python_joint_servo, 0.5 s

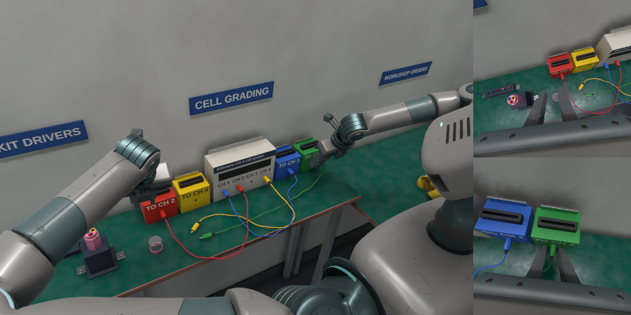R joints 104 52 -117 119 -118 62 75, 642 -285 51, 47 0 -88, 1 -100 0, 29. L joints 126 72 -112 127 -95 75 50, 557 374 210, 46 -5 -88, -10 -99 0, 29. Torso joints 673. Camera -83 455 820, 70 -38 -61, -46 -89 3
right.servo_j([1.822, 0.914, -2.044, 2.072, -2.061, 1.084, 1.311])
right.gripper.move(0.029)
left.servo_j([2.193, 1.257, -1.954, 2.221, -1.666, 1.303, 0.874])
left.gripper.move(0.029)
torso.move(0.673)

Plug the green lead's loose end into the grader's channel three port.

right.servo_j([1.880, 0.884, -2.022, 2.190, -2.019, 1.085, 1.244])
left.servo_j([2.190, 1.256, -1.955, 2.220, -1.668, 1.300, 0.875])
torso.move(0.674)
